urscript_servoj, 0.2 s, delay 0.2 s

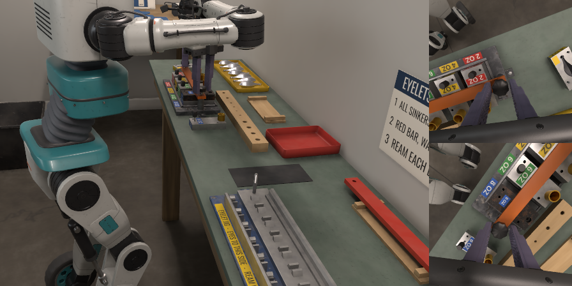R joints 96 30 -91 112 -84 90 161, 389 -86 89, 0 0 -100, 98 19 0, 38. L joints 103 41 -102 96 -80 86 -157, 485 202 89, 0 0 -100, 50 86 0, 38. Torso joints 350. Base. Camera -329 -1246 566, 50 74 -44, 84 -53 6
servoj([1.6838, 0.5308, -1.5889, 1.9544, -1.4615, 1.5682, 2.8047]) # right
rq_move(179) # right
servoj([1.7989, 0.7184, -1.7797, 1.6722, -1.4030, 1.4969, -2.7393]) # left
rq_move(179) # left
set_torso([0.350])
set_base([0.000, 0.000, 0.0000])

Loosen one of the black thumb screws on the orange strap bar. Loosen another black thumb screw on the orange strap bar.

servoj([1.6849, 0.5333, -1.5898, 1.9582, -1.4623, 1.5653, 2.9027]) # right
servoj([1.7925, 0.7189, -1.7721, 1.6705, -1.4060, 1.5017, -2.8400]) # left
set_base([0.000, 0.000, 0.0001])
